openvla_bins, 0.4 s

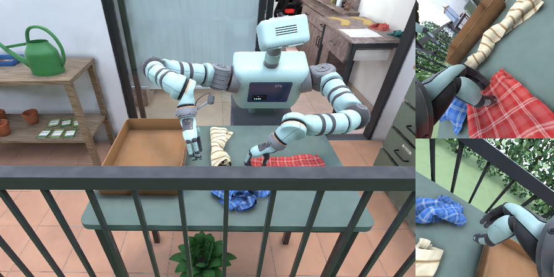R -27 44 824, 27 79 55, -12 59 -80, 26, tips 13 20 105, 18 59 106, 4 59 105. L 173 99 934, 2 81 59, 100 -2 0, 26, tips 13 -20 104, 18 -58 105, 3 -58 105. Base. Camera 1468, -2 -81 -59

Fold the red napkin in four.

128 128 128 128 128 128 83 128 128 128 128 128 128 128 128 128 128 128 128 128 128 128 0 130 108 122 127 140 125 128 135 126 128 128 128
